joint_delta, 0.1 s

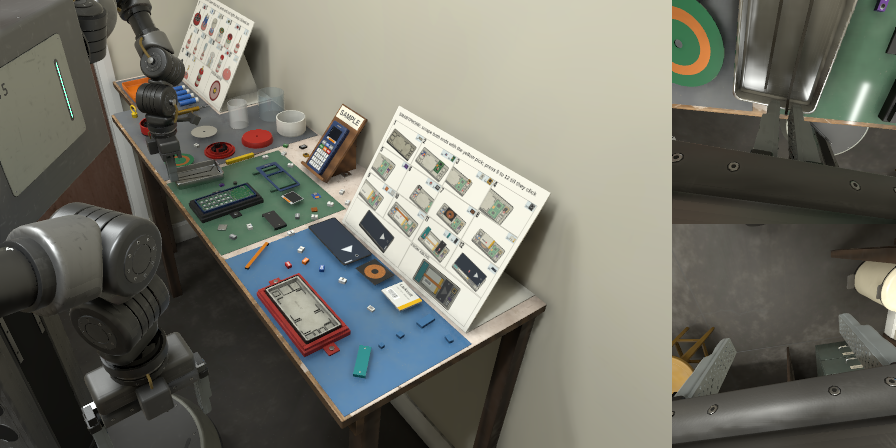R joints 110 50 -122 131 -70 0 -147, 399 -331 177, 0 1 -100, 73 68 0, 110. L joints 75 105 -137 138 -36 -38 -45, 98 470 32, 1 1 -100, 55 -83 0, 11. Torso joints 785. Base. Camera 665 -714 797, -10 80 -60, 99 12 0

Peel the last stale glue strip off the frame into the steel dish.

R503496502501498504505500 L500493497490502513501502 T499 B500500500
